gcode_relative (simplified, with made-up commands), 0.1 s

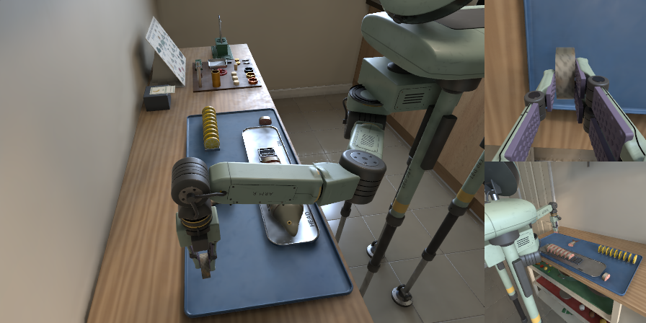R 756 348 85, 0 0 -100, -100 -6 0, 19. Base. Camera 708 758 700, -9 -77 -63, -99 14 -2

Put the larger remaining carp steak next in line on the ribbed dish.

G91 G1 X-10.3 Y-17.6 Z3.4 A0.0 B-0.1 C3.8 S14.0
